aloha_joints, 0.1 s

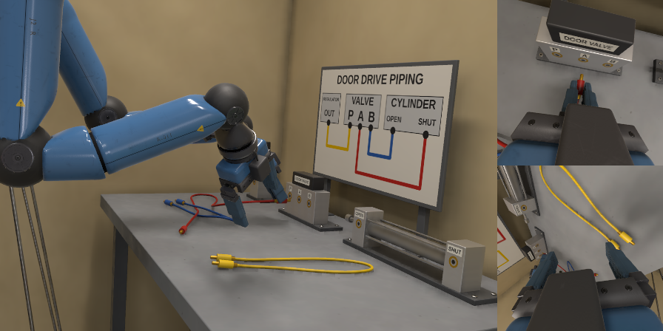R joints 5 -10 123 24 -83 62, 466 -155 130, 48 37 -79, -73 -33 -60, 94. L joints -6 21 74 -4 -59 7, 696 168 72, 60 0 -80, 0 -100 0, 14. Torso joints 800. Base. Camera 26 -1034 321, 43 90 -13, 90 -42 7
[-0.099, 0.370, 1.290, -0.070, -1.023, 0.115, 0.14, 0.081, -0.181, 2.142, 0.425, -1.454, 1.080, 1.00, 0.800, 0.000, 0.000, 0.000]

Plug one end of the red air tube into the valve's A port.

[-0.092, 0.416, 1.229, -0.065, -1.008, 0.108, 0.00, 0.080, -0.181, 2.142, 0.425, -1.454, 1.080, 1.00, 0.800, 0.000, 0.000, 0.000]
